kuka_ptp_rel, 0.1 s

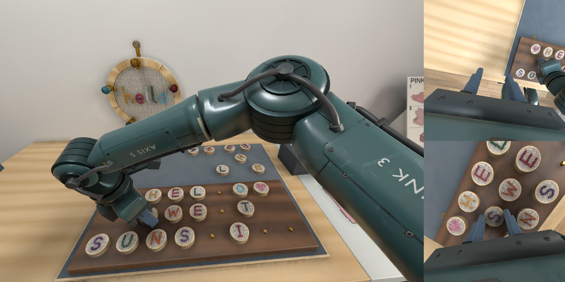R joints 113 -20 -110 78 -74 82 -42, 383 131 44, 20 -22 -95, -73 -69 0, 40. L joints 134 77 -99 115 -71 110 -140, 353 360 229, 13 0 -99, 0 -100 0, 50. Torso joints 262. Base. Camera 119 -6 411, 85 -6 -53, -7 -100 0

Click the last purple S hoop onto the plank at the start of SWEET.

R: PTP_REL {A1 -0.05, A2 0.00, A3 -0.06, A4 -0.02, A5 -0.02, A6 -0.05, A7 -0.03}
R: GRIP(30.5)
L: PTP_REL {A1 -0.06, A2 -0.01, A3 -0.04, A4 0.01, A5 -0.04, A6 -0.07, A7 0.00}
